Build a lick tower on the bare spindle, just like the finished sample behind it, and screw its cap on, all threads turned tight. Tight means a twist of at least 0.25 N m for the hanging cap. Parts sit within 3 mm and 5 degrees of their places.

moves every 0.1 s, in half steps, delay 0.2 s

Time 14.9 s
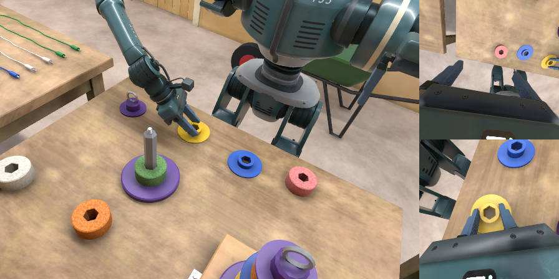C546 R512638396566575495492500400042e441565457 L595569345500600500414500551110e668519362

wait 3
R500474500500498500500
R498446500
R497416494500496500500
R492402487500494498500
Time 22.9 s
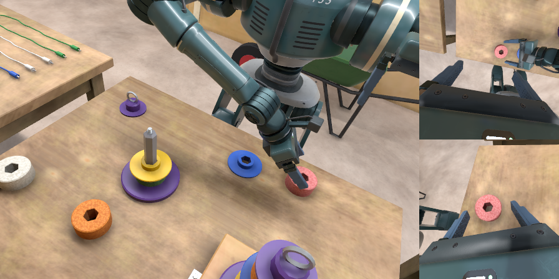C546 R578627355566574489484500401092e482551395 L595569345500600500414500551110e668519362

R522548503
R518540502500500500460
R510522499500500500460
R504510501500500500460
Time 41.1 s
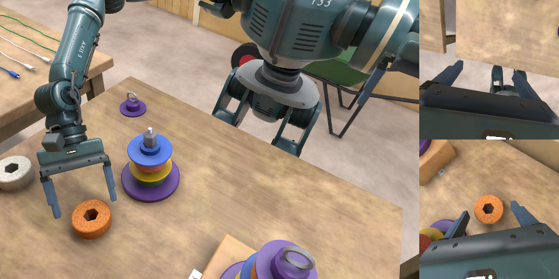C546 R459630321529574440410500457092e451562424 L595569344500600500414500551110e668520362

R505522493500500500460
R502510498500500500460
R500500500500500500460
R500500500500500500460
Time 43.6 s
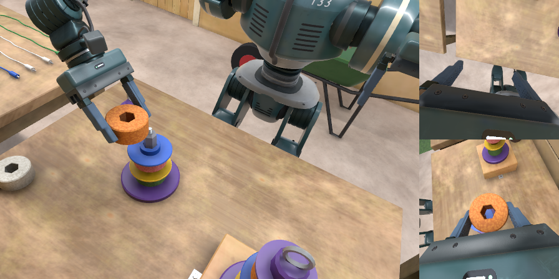C546 R481591344557574464447500415073e445545439 L595570344500600500414500551110e668520362

R509506509
R502500502
hold
hold
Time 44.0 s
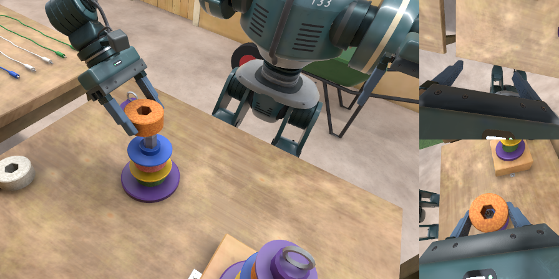C546 R485593350559574468453500412073e444545442 L595569344500600500414500551110e668520362

hold
R508510503498498500500
R515522506
R513526506
R506524503
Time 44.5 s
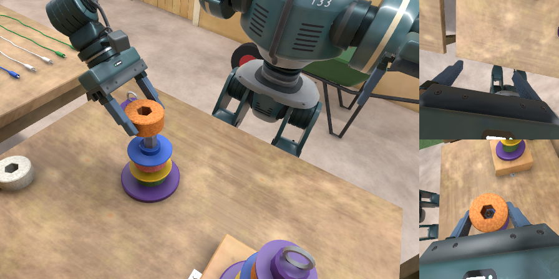C546 R486594350559574468453500412073e444545442 L595569344500600500414500551110e668520362

R500522500
R500524500
R500534500
R500542500
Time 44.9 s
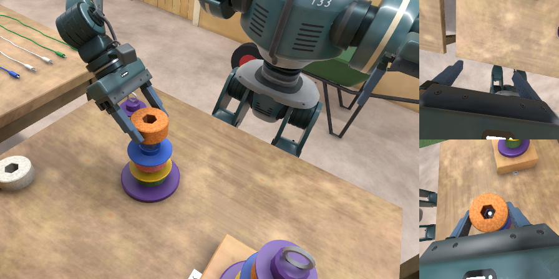C546 R487599351559574468453499412073e444548442 L595570344500600500414500551110e668520362

R500532500
R500518500
hold
hold
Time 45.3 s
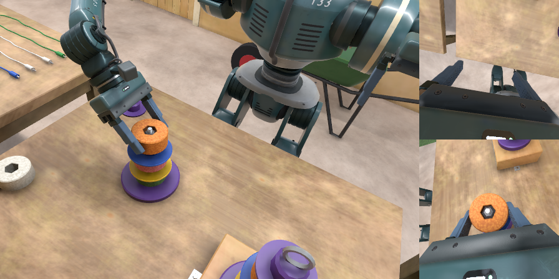C546 R488607351559574468453500411073e444551441 L595570344500600500414500551110e668520362

hold
R500502500500500500517
R500500500
R500498500
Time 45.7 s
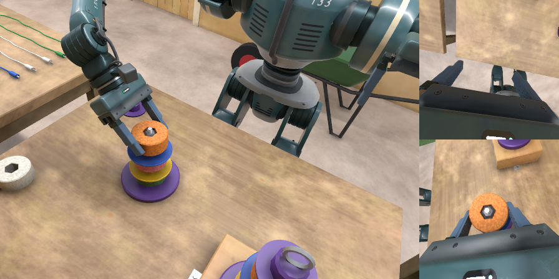C546 R488608351559574468453499412074e444551441 L595570344500600500414500551110e668520362

R497494504
R478492513
R456488524
R434486537e490494543
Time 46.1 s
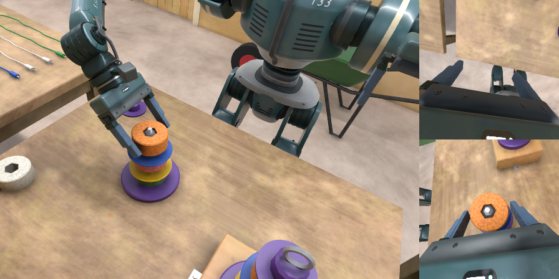C546 R487607352559574468453499411090e444551442 L595570344500600500414500551110e668520362

R424486552501498504473
R433490576504490513500
R453496595507484521500
R472500605508482527500
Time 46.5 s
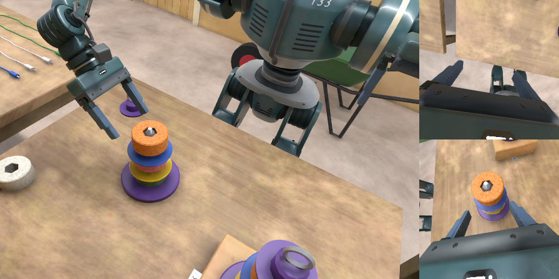C546 R473604361558576469454499411081e442550450 L595570344500600500414500551110e668520362

R483502609510480530500
R487504609510478530500
R487504609510478530500
R487504607510478532500
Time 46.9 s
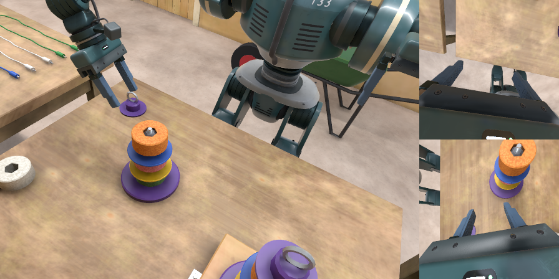C546 R467604383545587481467497406063e441549466 L595569345500600500414500551110e668520362

R488508603510478532500
R488520589510478532500
R488536573510480532500
R491554549506480529500
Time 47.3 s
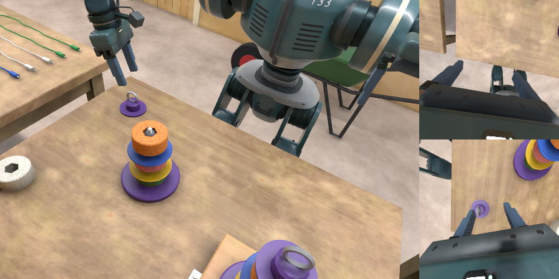C546 R465606405527596493483497401063e443551483 L595569345500600500414500551110e668520362

R492566529504480527500
R494562513503484523500e499498494
R497546504502490516500
R498526500501494508500
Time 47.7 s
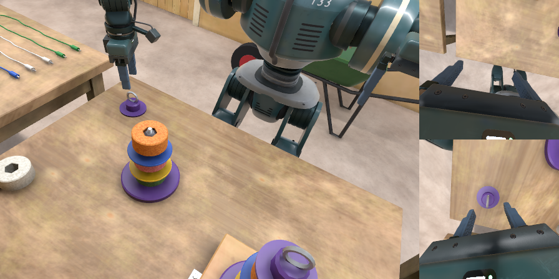C546 R462619415505600500499500400063e444555488 L595570345500600500414500551110e668520362

R500512500499498504500
R500504500
R500500500500500500500
hold
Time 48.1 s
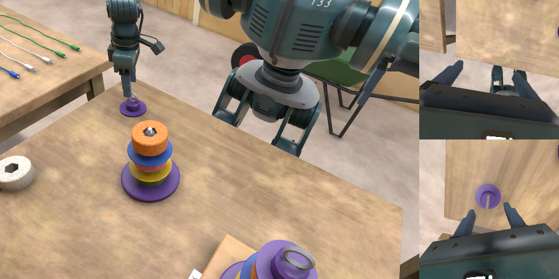C546 R462623415500600499501499400063e444554487 L595569344500600500414500551110e668520362

hold
R500522502500504500500
R499544504500508500500
R501556504500510500500
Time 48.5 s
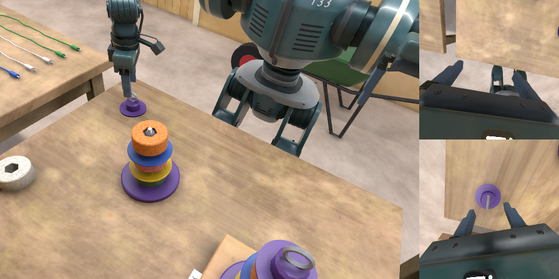C546 R462623415500600500501500400063e444554487 L595569344500600500414500551110e668520362

R502558502500512500500
R502554502500510500500
R499544504500508500460
R500526502500504502460
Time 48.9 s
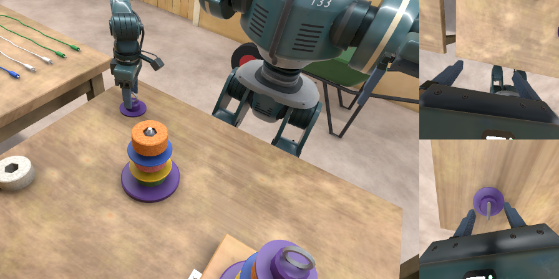C546 R462635415500600500493500400063e443556485 L595569344500600500414500551110e668520362

R500510500500502502460
R500502498500500500500
R500500500
R500500500500500500460
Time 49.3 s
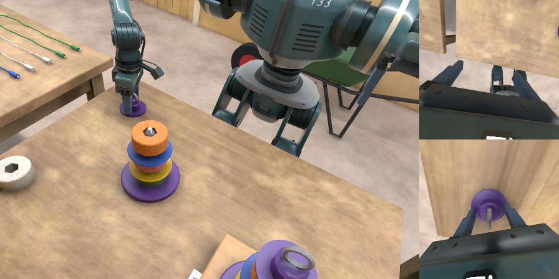C546 R462640416500600500491500400055e443557483 L595569344500600500414500551110e668520362

R500500500500500500460
R500500500500500500490
R500500500500500500490
R500500500500500500490
hold
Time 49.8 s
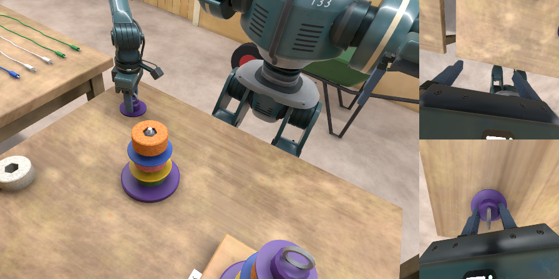C546 R462640416500600500491500400042e443557483 L595569344500600500414500551110e668520362

hold
R500482500500492500500
R500462500500482500500
R500442498500472500500
R503432496500466500500
R504428488500464500500
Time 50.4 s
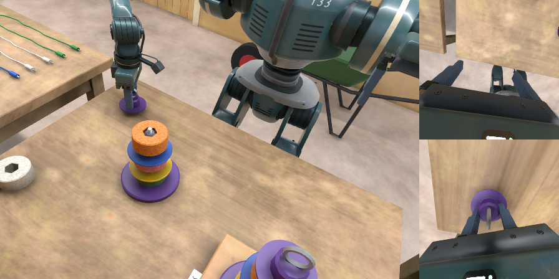C546 R462635416500600500499500400042e443557485 L595569344500600500414500551110e668520362

R507432481500462500500
R510436473500462500500
R511440465500462500500
R514448457500462500500
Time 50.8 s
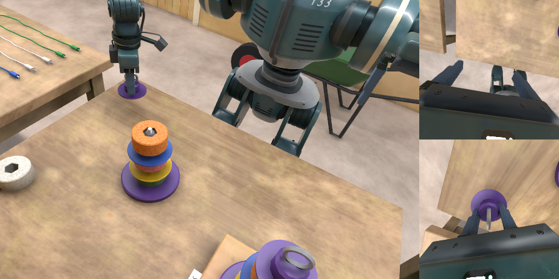C546 R464618412500600499530500405042e443553484 L595569344500600500414500551110e668520362

R517452450500462500500
R520458442502462500500
R523460436500462500500
R523464433500462500500
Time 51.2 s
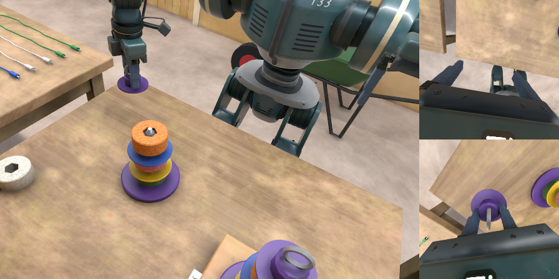C546 R467608403500600500552500415042e442549476 L595569344500600500414500551110e668520362

R523464433500462500500
R524464431500462500500
R524464431498462500500
R525466433498462500500
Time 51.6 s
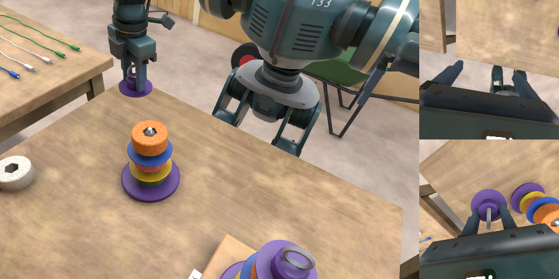C546 R472601389500600501574501433042e442542460 L595569344500600500414500551110e668520362

R523466433500462500500
R524466431500462500500e525474433
R524468431500462500500
R524478431498462500500
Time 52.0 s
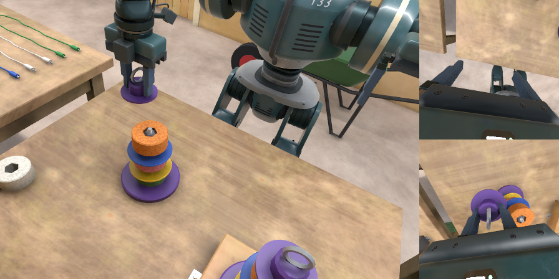C546 R477593374500600501590500457042e445538445 L595569345500600500414500551110e668520362

R523492433498462500500
R523506436498464500500
R522514442500468500500
R516516454500476500500
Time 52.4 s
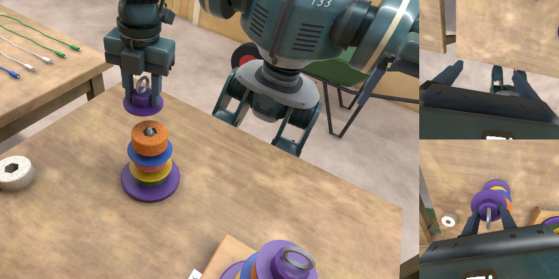C546 R482590360500600500599500484042e451535431 L595570344500600500414500551110e668520362

R510514469500484500500
R504508484498490500500
R501504492
hold
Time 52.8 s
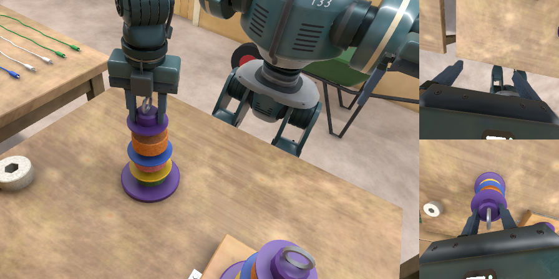C546 R485593351500600500600500500042e456538421 L595570344500600500414500551110e668520362

hold
hold
R504508503
R506514503498500502500
R504516503
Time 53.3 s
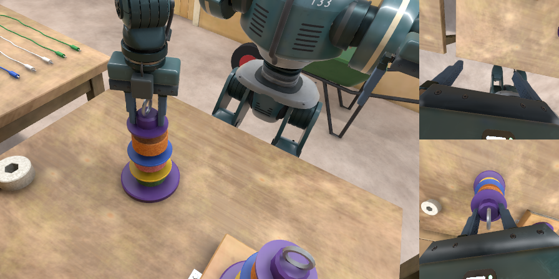C546 R485593350500600500600500501042e456538420 L595569344500600500414500551110e668520362

R502512502
R500512500
R500510500500502500500
R500510500500514500500
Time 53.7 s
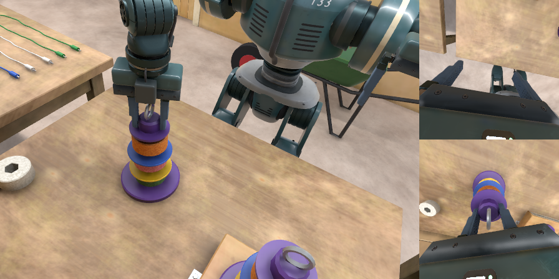C546 R486597351500600499600500501042e456540421 L595569344500600500414500551110e668520362

R500512500500526500500
R500512500500522498500
hold
hold
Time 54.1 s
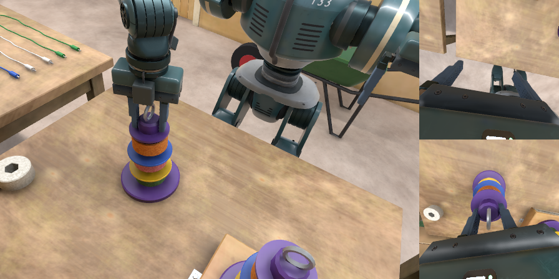C546 R486597351499600498599500488042e456539421 L595569345500600499414500551110e668520362

R500504500500500500500
R500496502
hold
R501494504
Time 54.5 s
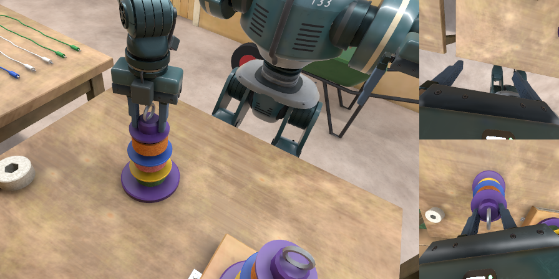C546 R486597351500600499599500488042e456539421 L595570344500600500414500551110e668520362

R502498502
R500500500
R500504500
R500506500500502500500
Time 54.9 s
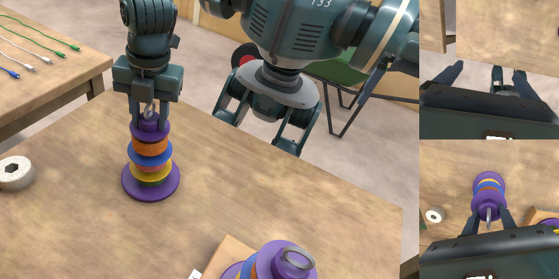C546 R486596351500600498599500487042e456539421 L595569345500600500414500551110e668520362

R500508500500516500500e502494498
R500508500500526500500
R500504500500520500500
hold
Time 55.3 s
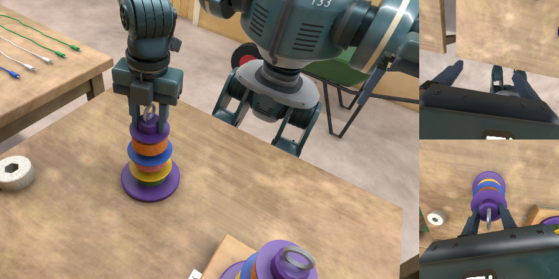C546 R486598351500600499598500480042e456539421 L595569344500600500414500551110e668520362

hold
R500504500498546500500
R500504500498592500500
R502504500498610500500
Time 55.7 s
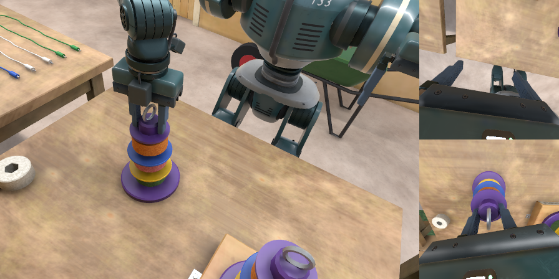C546 R486598351499600499596500471042e456539421 L595570344500600500414500551110e668519362

R502504500498612500500e503484505
R502504500498612498500
R504504499496612499500
R504504499496614499500e506484501
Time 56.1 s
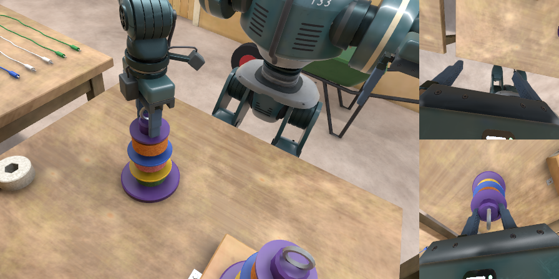C546 R485598352499600500546500411042e457536421 L595570345500600500414500551110e668520362

R505504497496614497500
R505504495496612499500
R505504495496612499500e508482501
R503504494494612499500
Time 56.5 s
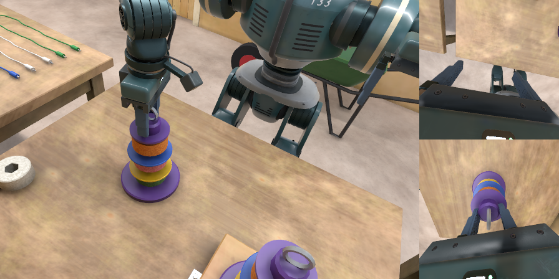C546 R485598352499600500467500406042e458533421 L595569345500600500414500551110e668520362

R503504492494612499500
R503504492494614499500
R501504492494614501500e510478499
R501504490494612501500e512476500
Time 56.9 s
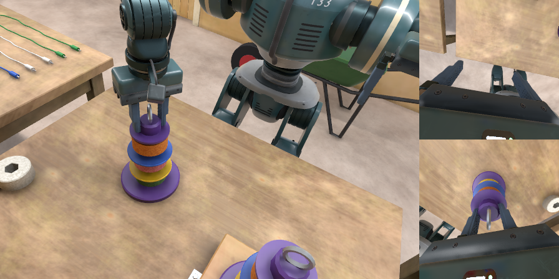C546 R486598353500600501409500459042e459530421 L595569345500600499414500551110e668520362

R499504490496612501500e514476498
R499504492496614501500e514478500
R497504492496614501500e514478500
R497504492496612501500e516478500
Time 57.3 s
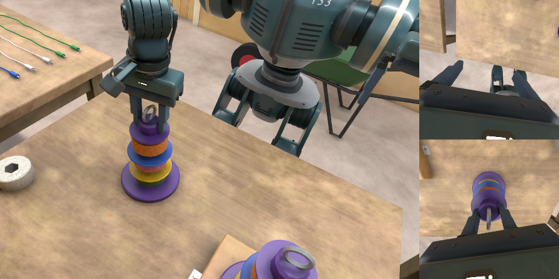C546 R486598352500600501408500539042e462526421 L595569345500600499414500551110e668519362

R497504492496612501500e506492499
R495504493496614501500e504494501
R495504493496614501500e498500500
R495504495498612502500
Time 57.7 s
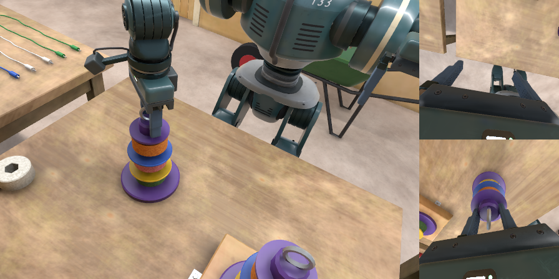C546 R486598352500600500476500597042e464522421 L595569345500600500414500551110e668520362

R496504497496612501500
R496504497498614502500
R496504499498606500500
R496504499498568502500
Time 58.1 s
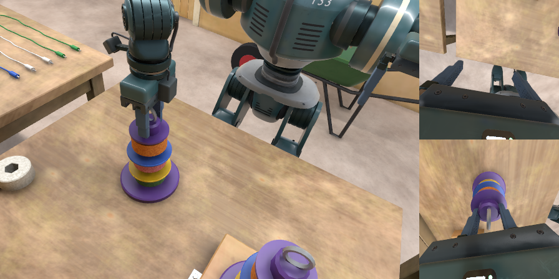C546 R486598351500600500545500589042e465520420 L595569344500600500414500551110e668519362

R498504500498526502500
R498504502
hold
R500500500500500500500
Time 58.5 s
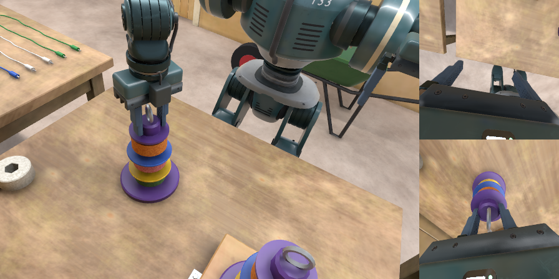C546 R486598351500600499577500564042e468518420 L595570344500600500414500551110e668519362

hold
hold
hold
R498502502498456502511
R498504502498410502500
